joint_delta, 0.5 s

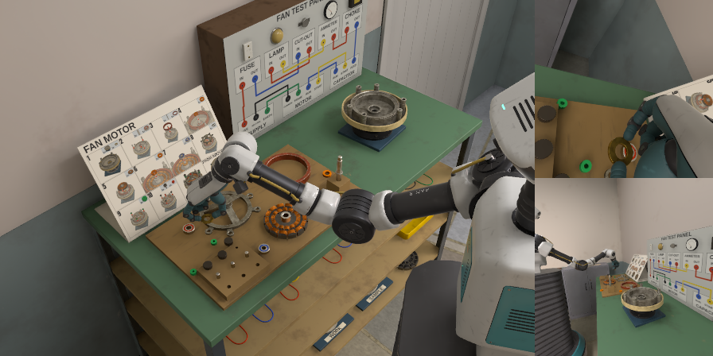R joints 51 6 66 22 -82 -28, 667 -229 103, 0 0 -100, 88 47 0, 16, tips 17 25 107, 18 66 108, 6 45 63, -10 42 57, -22 41 52. Torso joints 344. Base. Camera 218 635 1098, 23 -71 -67, -96 -27 -4

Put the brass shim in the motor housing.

R515541569489435587485t501512495i502487494m500500500r500500499l500500500 B500500500
